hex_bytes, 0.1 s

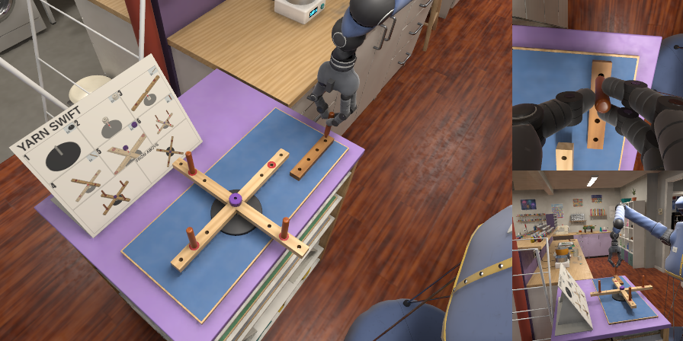R 210 773 751, 0 100 0, 79 0 -61, 3, tips 0 -14 176, 15 14 178, -15 11 178. Camera 908, 0 81 59, 100 0 0

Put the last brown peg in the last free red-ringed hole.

7FB8047A8800800800FFF800800800800800800800800800
